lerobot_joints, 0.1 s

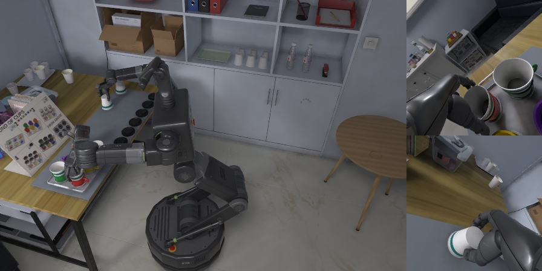R joints 64 78 -66 81 56 -57 52, 503 -609 836, 0 0 -100, 76 -64 0, 45, tips 15 16 124, 24 76 125, 6 76 125, -10 40 60, -21 40 54. L joints 100 7 -110 81 72 -100 138, 534 69 847, 1 3 -100, -43 -90 -3, 93, tips 15 7 125, 24 -101 126, 6 -100 125, -10 -41 66, -21 -39 60. Torso joints 238. Base. Camera -85 1235 2094, -3 -75 -66, -100 5 -1
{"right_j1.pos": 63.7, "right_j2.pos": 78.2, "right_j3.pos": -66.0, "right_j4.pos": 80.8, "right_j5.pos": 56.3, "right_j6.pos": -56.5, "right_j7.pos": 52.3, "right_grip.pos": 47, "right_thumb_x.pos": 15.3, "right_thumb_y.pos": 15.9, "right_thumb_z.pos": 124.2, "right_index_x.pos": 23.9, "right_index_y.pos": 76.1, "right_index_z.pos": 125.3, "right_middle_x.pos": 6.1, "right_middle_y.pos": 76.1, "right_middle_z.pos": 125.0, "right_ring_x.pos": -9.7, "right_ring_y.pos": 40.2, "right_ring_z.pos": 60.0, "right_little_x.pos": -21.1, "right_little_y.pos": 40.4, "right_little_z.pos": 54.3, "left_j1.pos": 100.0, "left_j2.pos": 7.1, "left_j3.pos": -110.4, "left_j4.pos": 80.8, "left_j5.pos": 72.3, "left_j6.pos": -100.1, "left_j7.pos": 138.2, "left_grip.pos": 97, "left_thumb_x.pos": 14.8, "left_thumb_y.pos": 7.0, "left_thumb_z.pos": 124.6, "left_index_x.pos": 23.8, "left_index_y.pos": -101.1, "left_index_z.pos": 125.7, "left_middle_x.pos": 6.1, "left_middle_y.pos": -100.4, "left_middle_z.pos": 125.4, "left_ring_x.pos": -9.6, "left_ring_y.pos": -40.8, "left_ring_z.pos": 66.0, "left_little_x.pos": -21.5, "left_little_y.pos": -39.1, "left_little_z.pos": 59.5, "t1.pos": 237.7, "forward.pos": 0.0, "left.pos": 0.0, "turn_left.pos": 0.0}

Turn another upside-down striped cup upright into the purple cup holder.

{"right_j1.pos": 65.9, "right_j2.pos": 79.0, "right_j3.pos": -64.4, "right_j4.pos": 81.9, "right_j5.pos": 57.4, "right_j6.pos": -59.9, "right_j7.pos": 50.5, "right_grip.pos": 32, "right_thumb_x.pos": 15.3, "right_thumb_y.pos": 18.9, "right_thumb_z.pos": 124.2, "right_index_x.pos": 23.9, "right_index_y.pos": 74.6, "right_index_z.pos": 125.3, "right_middle_x.pos": 6.1, "right_middle_y.pos": 74.6, "right_middle_z.pos": 125.0, "right_ring_x.pos": -9.7, "right_ring_y.pos": 40.2, "right_ring_z.pos": 58.7, "right_little_x.pos": -20.9, "right_little_y.pos": 40.1, "right_little_z.pos": 53.0, "left_j1.pos": 102.2, "left_j2.pos": 7.7, "left_j3.pos": -108.9, "left_j4.pos": 81.9, "left_j5.pos": 73.7, "left_j6.pos": -102.0, "left_j7.pos": 137.4, "left_grip.pos": 97, "left_thumb_x.pos": 14.9, "left_thumb_y.pos": 6.3, "left_thumb_z.pos": 124.7, "left_index_x.pos": 23.8, "left_index_y.pos": -101.1, "left_index_z.pos": 125.7, "left_middle_x.pos": 6.0, "left_middle_y.pos": -100.6, "left_middle_z.pos": 125.4, "left_ring_x.pos": -9.6, "left_ring_y.pos": -39.8, "left_ring_z.pos": 65.9, "left_little_x.pos": -21.3, "left_little_y.pos": -39.1, "left_little_z.pos": 59.6, "t1.pos": 237.6, "forward.pos": 0.0, "left.pos": 0.0, "turn_left.pos": 0.0}
